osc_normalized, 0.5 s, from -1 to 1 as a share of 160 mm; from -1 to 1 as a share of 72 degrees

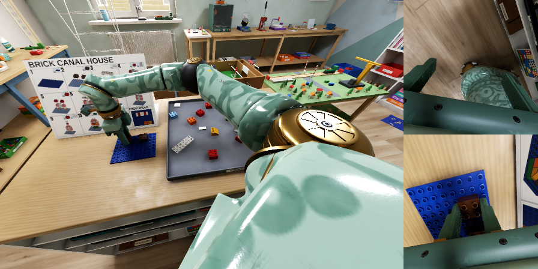R 626 -217 826, 1 1 -100, 69 -73 0, 31. L 397 240 666, 0 0 -100, 0 -100 0, 110. Base. Head -58 46. Camera 175 -68 1229, 37 -59 -72, -85 -53 0

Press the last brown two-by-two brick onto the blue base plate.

[0.009, -0.001, -0.060, 0.000, 0.000, 0.000, 0.65, 0.000, 0.000, 0.000, 0.000, 0.000, 0.000, -1.00, 0.000, 0.000, 0.000, 0.000, 0.000]
